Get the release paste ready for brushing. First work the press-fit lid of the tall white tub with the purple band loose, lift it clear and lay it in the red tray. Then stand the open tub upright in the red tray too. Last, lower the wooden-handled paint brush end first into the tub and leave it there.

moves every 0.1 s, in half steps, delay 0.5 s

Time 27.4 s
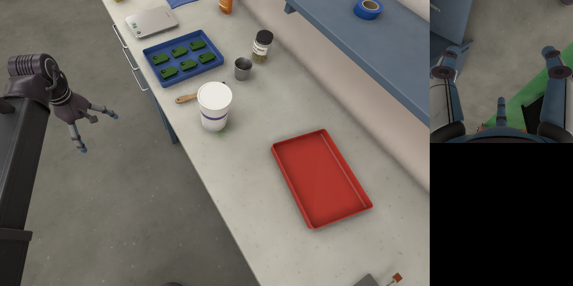C565 R402656341500600500413500451142t500418647i571541647m429541647e406595316

hold
R506500499504506501500
R518500498511514502500
R530498496519524504500
R540496496524532507500
R546494495529536511500
R548490496529538511500
R550488496529540513500
R548486496527540513500
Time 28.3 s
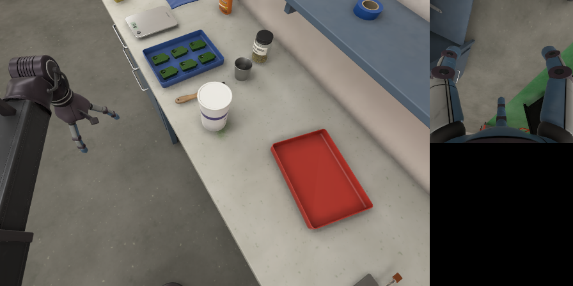C565 R404656341499600503411501455142t500418647i571541647m429541647e407595315

R550484496527540515500
R551482498528540517500
R551480498526540517500
R553478498526540517500
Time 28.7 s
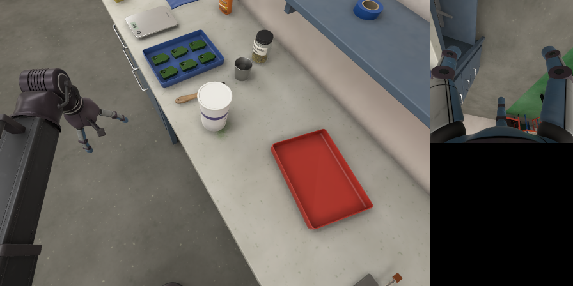C565 R411655341496598518404501473142t500418647i571541647m429541647e414595306

R553478500524540518500
R551476502522540520500
R553476501522540520500
R552474504521540522500
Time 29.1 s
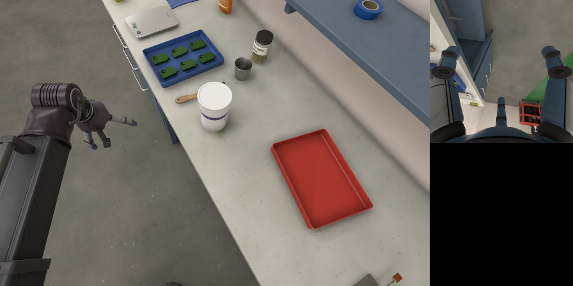C565 R419652341494594534400495495142t500418647i571541647m429541647e423595296

R554474503521540522500
R554474505519540523500
R554476505519540523500
R556476507519540523500
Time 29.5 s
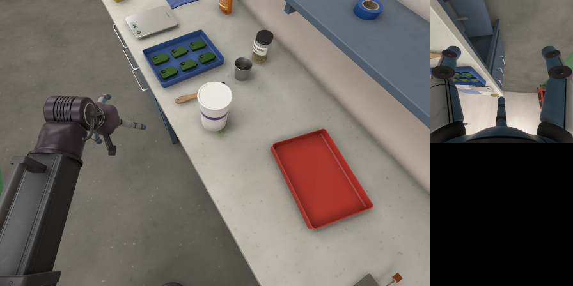C565 R427649341493588548403484516142t500418647i571541647m429541647e430595288

R557476509517540525500
R557476509517540525500
R557478511517540525500
R557478511515540525500
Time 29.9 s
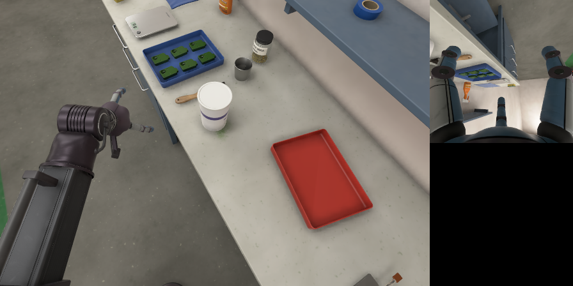C565 R437644342495580559413467537142t500418647i571541647m429541647e439595281

R557480511516540527500
R560480512516540527500
R560482512514540528500
R558482513514538528500
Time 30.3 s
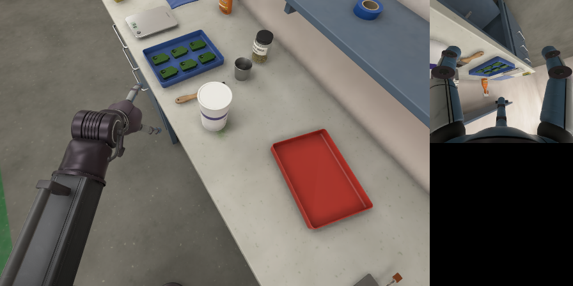C565 R445641344498575566427454550142t500418647i571541647m429541647e443595279

R560484514514538528500
R560484514514538530500
R560486516514538530500
R560486516514540530500
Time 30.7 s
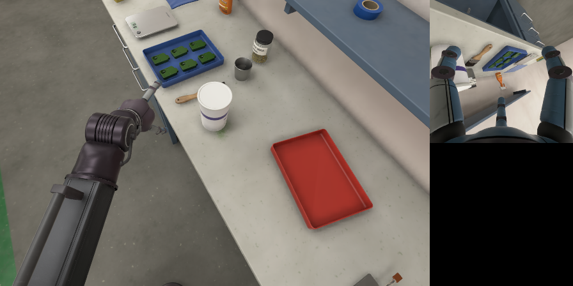C565 R456637346503568573450438560142t500418647i571541647m429541647e450595277

R560488516512538528500
R560488516512538530500
R560488516512538530500
R563488518512538530500
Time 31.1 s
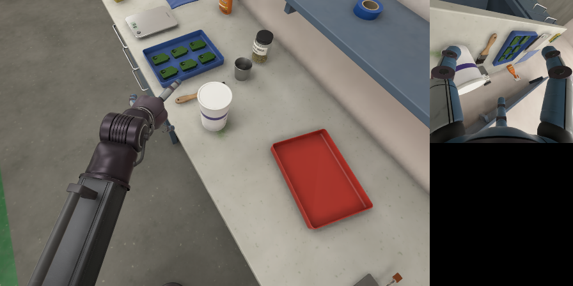C565 R464634349508564576472428564142t500418647i571541647m429541647e455595277

R558488517512536528500
R557488517514534528500
R550490514513532524500
R546492513511528522500
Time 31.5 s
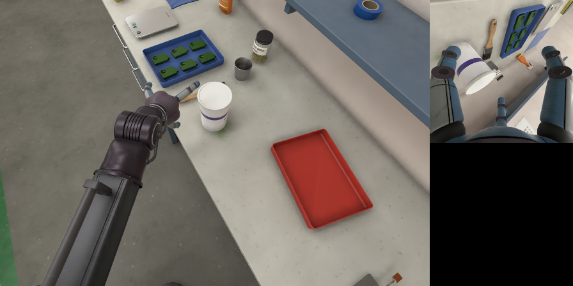C565 R476632352514560578501421561142t500418647i571541647m429541647e462595279

R539494511510524518500
R533494510507520517500
R524496507506514511500
hold
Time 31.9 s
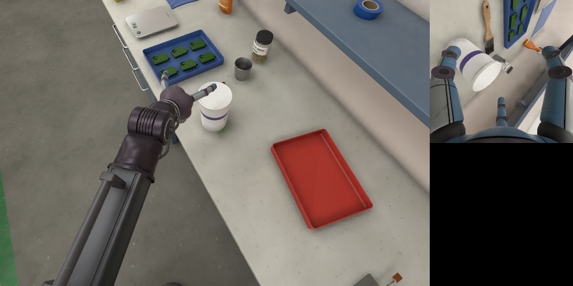C565 R484630354520558579523419554142t500418647i571541647m429541647e465595281

hold
hold
hold
R500498500
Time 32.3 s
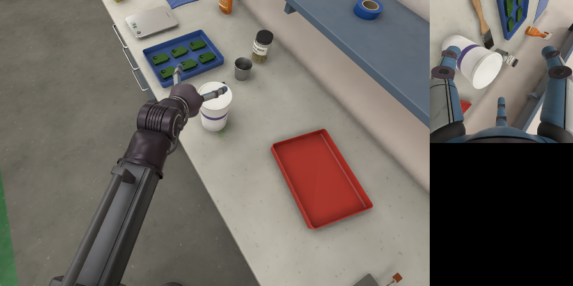C565 R490629356524557579539420546142t500418647i571541647m429541647e469595283

R500488500e500490500
R500470500e500472500
R500452500e500454498
R500438500e500444498
R500436500e500440498
R500444500e500444500
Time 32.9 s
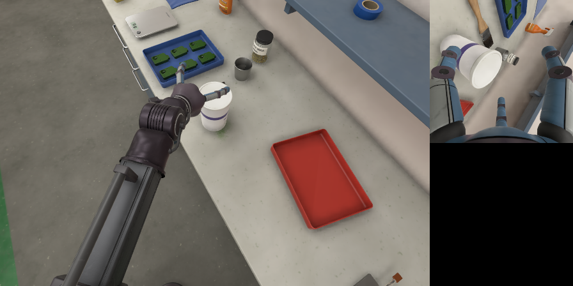C565 R492629357525556579541420544142t500418647i571541647m429541647e470594284

R500460500e500460500
hold
hold
hold
